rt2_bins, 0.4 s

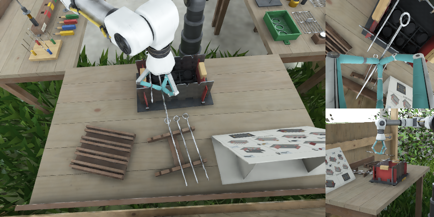R 474 -404 172, 1 0 -100, 23 97 0, 1, tips 0 -9 167, 4 4 167, -5 4 166. Base. Camera 789 -513 697, -43 14 -89, 39 92 -4

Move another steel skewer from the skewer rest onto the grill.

0 63 152 114 128 128 119 255 128 128 128 128 128 128 128 128 128 128 128 128
